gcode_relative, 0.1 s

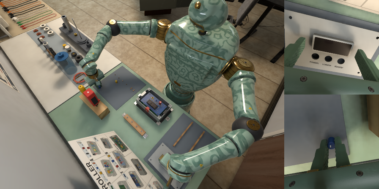R 590 -362 884, 0 0 -100, 100 0 0, 14. L 641 286 904, 0 0 -100, 1 -100 0, 96. Base. Camera 739 198 1616, -36 -35 -86, -70 72 0

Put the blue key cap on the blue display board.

T1 G91 G1 X-0.3 Y-0.4 Z10.6 A0.0 B0.0 C0.0 S0.0
